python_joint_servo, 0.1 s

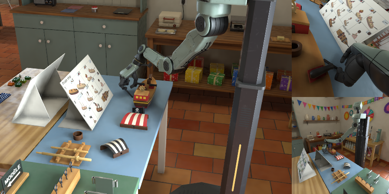R joints 45 38 53 37 -89 -88, 597 -344 33, 0 -1 -100, 73 68 0, 9, tips 22 36 129, 24 76 130, 8 52 90, -14 48 80. Torso joints 634. Base. Camera -81 1479 963, 26 -85 -45, -95 -30 1
arm.servo_j([0.786, 0.666, 0.926, 0.641, -1.560, -1.531])
arm.gripper.move(0.009)
arm.move_thumb(0.022, 0.036, 0.129)
arm.move_index(0.024, 0.076, 0.130)
arm.move_middle(0.008, 0.052, 0.090)
arm.move_ring(-0.014, 0.048, 0.080)
torso.move(0.634)
base.move(0.000, 0.000, 0.000)

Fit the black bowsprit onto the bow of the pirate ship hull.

arm.servo_j([0.789, 0.667, 0.882, 0.648, -1.518, -1.557])
arm.gripper.move(0.008)
arm.move_middle(0.008, 0.052, 0.089)
arm.move_ring(-0.014, 0.049, 0.080)
